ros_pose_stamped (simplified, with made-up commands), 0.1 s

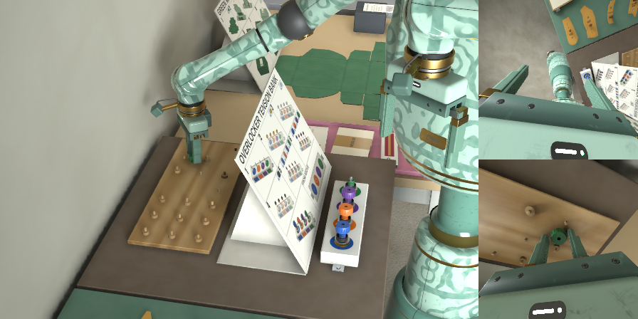R 225 -633 30, -1 0 -100, -36 -93 0, 37. L 389 134 467, 0 0 -100, 0 -100 0, 110. Base. Camera 1264 729 1080, -56 -64 -53, -75 66 -1
right_pose: {position: {x: 0.2245, y: -0.6327, z: 0.0302}, orientation: {x: -0.983, y: 0.185, z: 0.006, w: 0.001}}
right_gripper: {position: 0.0374}
left_pose: {position: {x: 0.3888, y: 0.1336, z: 0.4674}, orientation: {x: -1.000, y: 0.000, z: 0.000, w: 0.001}}
left_gripper: {position: 0.1100}
base: {forward: 0.0000, left: 0.0000, turn_left: 0.000}

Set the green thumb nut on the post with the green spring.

right_pose: {position: {x: 0.2248, y: -0.6326, z: 0.0262}, orientation: {x: -0.983, y: 0.185, z: 0.006, w: 0.000}}
left_pose: {position: {x: 0.3890, y: 0.1338, z: 0.4673}, orientation: {x: -1.000, y: 0.000, z: 0.000, w: 0.000}}
base: {forward: 0.0001, left: -0.0002, turn_left: 0.000}
